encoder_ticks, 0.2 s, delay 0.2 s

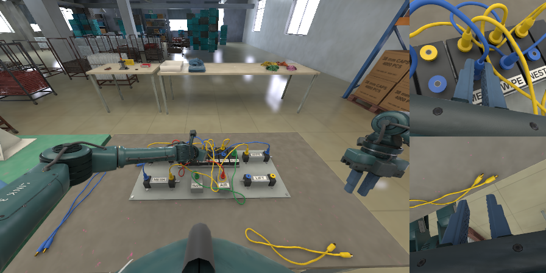R joints 88 86 -93 98 -81 102 31, 319 -468 201, -32 11 -94, -30 -95 0, 24. L joints 73 19 -103 79 30 -34 -114, 606 -7 83, 65 -39 -65, -50 -87 2, 11. Torso joints 427. Base. Head -2 39. Camera 109 -1 587, 78 -2 -63, -3 -100 0
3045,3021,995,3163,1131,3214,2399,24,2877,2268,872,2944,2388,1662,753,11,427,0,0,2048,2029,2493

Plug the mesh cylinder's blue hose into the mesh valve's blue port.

3045,3012,995,3151,1132,3218,2396,24,2891,2223,828,2892,2458,1642,714,0,425,0,0,2048,2030,2493
